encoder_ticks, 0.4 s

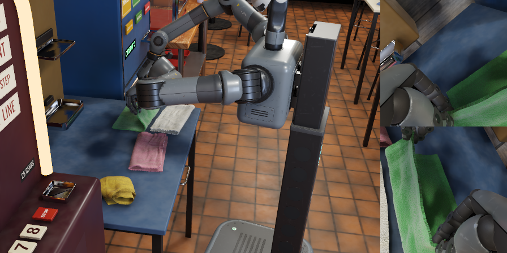R joints 107 60 -129 83 -44 39 148, 592 -176 863, -19 -23 -95, 64 71 -30, 0, tips 13 41 123, 24 52 125, 6 48 125, -13 48 121. L joints 77 45 -85 114 44 -84 105, 564 22 858, -1 1 -100, -97 -24 0, 0, tips 16 -41 124, 24 -54 125, 6 -52 125, -13 -48 121. Torso joints 572. Base. Camera -198 1521 1705, 29 -83 -48, -94 -35 3
3266,2733,581,2997,1546,2496,3729,0,13,41,123,24,52,125,6,48,125,-13,48,121,2920,2565,1075,3348,2543,1087,3241,0,16,-41,124,24,-54,125,6,-52,125,-13,-48,121,572,0,0,2048

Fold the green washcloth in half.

3230,2680,601,2909,1581,2530,3705,0,21,74,106,22,31,115,6,37,119,-13,48,121,2918,2554,1101,3272,2612,1128,3171,0,22,-76,105,22,-33,115,6,-40,119,-12,-48,121,572,0,0,2048
